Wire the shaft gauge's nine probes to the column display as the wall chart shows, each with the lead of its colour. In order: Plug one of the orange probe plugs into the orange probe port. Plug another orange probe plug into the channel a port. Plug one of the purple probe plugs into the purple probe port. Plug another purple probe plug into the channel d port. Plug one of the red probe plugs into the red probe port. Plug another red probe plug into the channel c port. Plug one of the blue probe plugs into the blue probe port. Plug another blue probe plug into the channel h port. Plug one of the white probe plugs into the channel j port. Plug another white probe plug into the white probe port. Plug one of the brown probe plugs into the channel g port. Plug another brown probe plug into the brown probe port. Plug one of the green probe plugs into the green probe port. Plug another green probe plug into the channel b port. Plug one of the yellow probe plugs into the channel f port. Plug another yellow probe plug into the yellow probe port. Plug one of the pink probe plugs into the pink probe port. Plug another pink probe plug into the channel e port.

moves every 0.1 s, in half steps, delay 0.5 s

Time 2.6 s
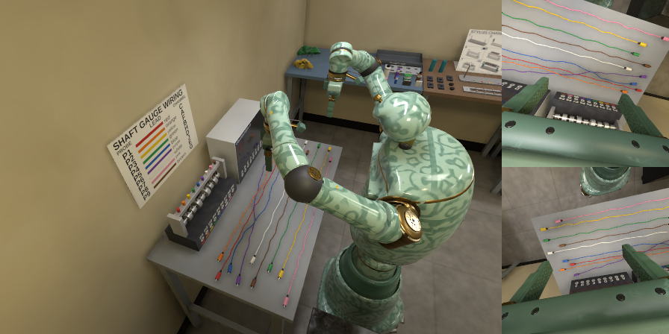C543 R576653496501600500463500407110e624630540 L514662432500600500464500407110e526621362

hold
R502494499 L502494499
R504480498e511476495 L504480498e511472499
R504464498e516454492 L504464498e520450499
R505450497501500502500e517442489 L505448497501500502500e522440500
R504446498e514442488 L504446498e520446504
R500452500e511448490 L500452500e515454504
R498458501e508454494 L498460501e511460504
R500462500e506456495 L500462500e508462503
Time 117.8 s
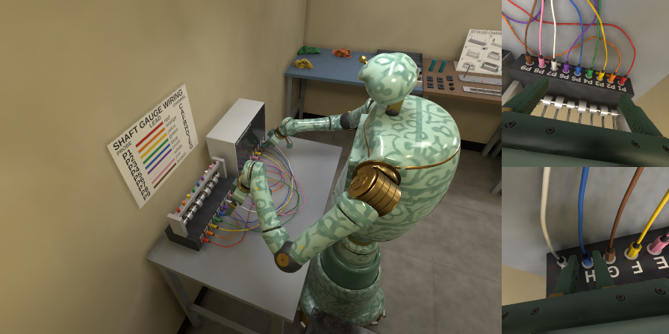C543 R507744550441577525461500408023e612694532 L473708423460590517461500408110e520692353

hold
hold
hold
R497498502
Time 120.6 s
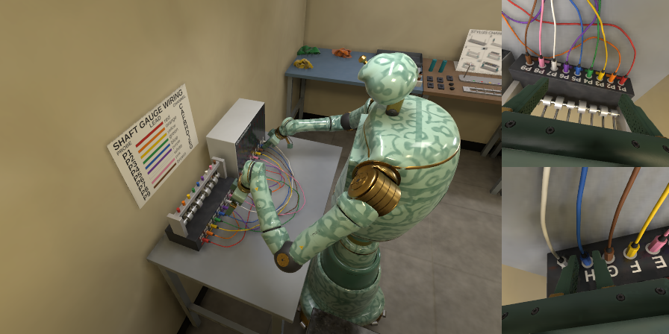C543 R508743549441577525461500408023e613694532 L473708423460590517461500408110e520692353

R512434431494500485530
R509436429492500486500
R507440430492500486500
R505450442495500487500
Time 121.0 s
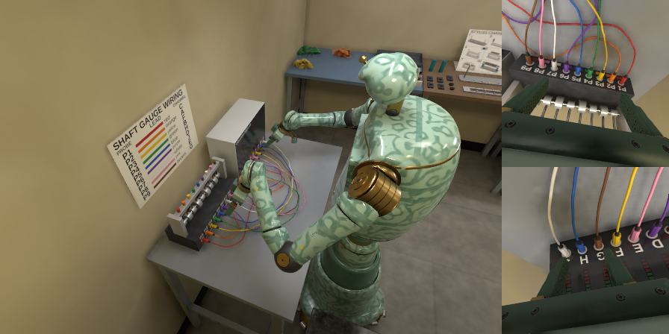C543 R513732543445580523461500408063e616691535 L473708423460590517461500408110e520692353

R500464459496500489500
R499482478
R501494493498500497500
hold
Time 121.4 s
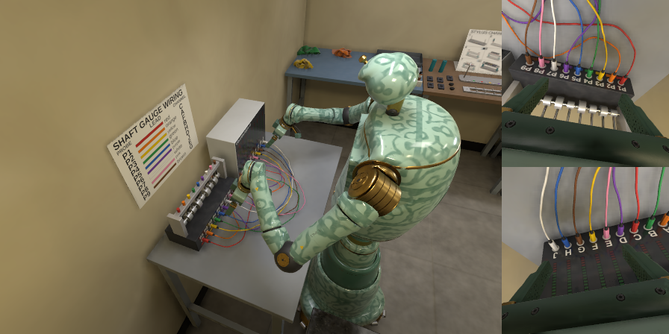C543 R516718530453586520461500408110e610689536 L473708423460590517461500408110e520692353

hold
hold
hold
hold
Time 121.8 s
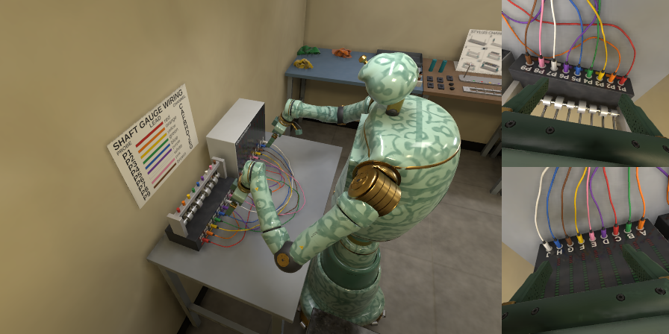C543 R517710521459589518461500408110e603687535 L473708423460590517461500408110e520692353

hold
hold
hold
hold
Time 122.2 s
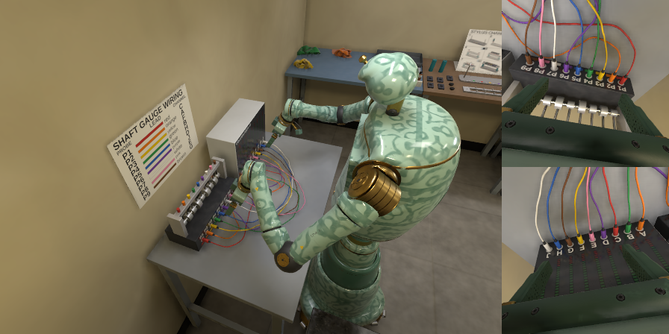C543 R517710521460590517461500408110e602687536 L473708423460590517461500408110e520692353

hold
hold
hold
hold
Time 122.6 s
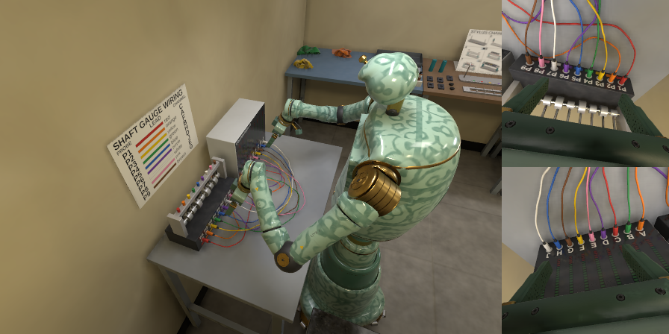C543 R517710521460590517461500408110e602687536 L473708423460590517461500408110e520692353

done
